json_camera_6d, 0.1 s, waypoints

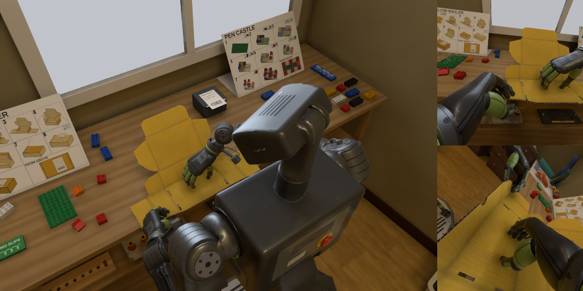R -68 133 1328, -5 64 77, -83 41 -39, 53, tips 15 13 124, 22 82 125, 4 81 125, -12 82 121, -27 84 109. L -169 240 1196, 37 1 93, 74 60 -30, 16, tips 15 -31 124, 21 -61 125, 4 -62 125, -12 -62 122, -28 -64 109. Base. Camera 1082, 0 -68 -73
{"right": {"position": [-0.068, 0.133, 1.328], "rotation": [0.560, 0.656, -0.506, -0.827, 0.406, -0.388], "gripper": 0.053, "thumb": [0.015, 0.013, 0.124], "index": [0.022, 0.082, 0.125], "middle": [0.004, 0.081, 0.125], "ring": [-0.012, 0.082, 0.121], "little": [-0.027, 0.084, 0.109]}, "left": {"position": [-0.169, 0.240, 1.196], "rotation": [0.565, -0.797, -0.213, 0.739, 0.604, -0.299], "gripper": 0.016, "thumb": [0.015, -0.031, 0.124], "index": [0.021, -0.061, 0.125], "middle": [0.004, -0.062, 0.125], "ring": [-0.012, -0.062, 0.122], "little": [-0.028, -0.064, 0.109]}, "base": [0.000, 0.000, 0.000]}

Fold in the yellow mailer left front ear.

{"right": {"position": [-0.067, 0.141, 1.336], "rotation": [0.562, 0.653, -0.507, -0.825, 0.400, -0.400], "gripper": 0.050, "thumb": [0.012, 0.017, 0.124], "index": [0.021, 0.082, 0.125], "middle": [0.004, 0.081, 0.125], "ring": [-0.013, 0.082, 0.121], "little": [-0.028, 0.085, 0.109]}, "left": {"position": [-0.176, 0.224, 1.204], "rotation": [0.587, -0.780, -0.216, 0.727, 0.626, -0.283], "gripper": 0.014, "thumb": [0.015, -0.032, 0.124], "index": [0.021, -0.061, 0.125], "middle": [0.004, -0.062, 0.125], "ring": [-0.012, -0.062, 0.122], "little": [-0.028, -0.064, 0.109]}, "base": [0.000, 0.000, 0.000]}
